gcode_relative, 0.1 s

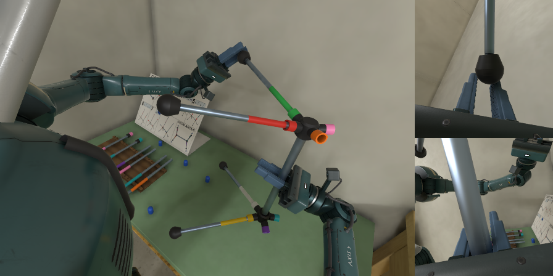R 480 -44 323, -35 90 27, 93 36 2, 18. L 596 174 542, 40 -62 67, 87 3 -49, 20. Base. Camera 121 -186 677, 57 55 -61, 74 -67 8

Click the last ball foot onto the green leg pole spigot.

T1 G91 G1 X0.0 Y0.0 Z0.0 A0.0 B0.0 C0.0 S0.3
T2 G91 G1 X-0.7 Y-3.2 Z-2.6 A0.9 B2.1 C0.7 S20.0
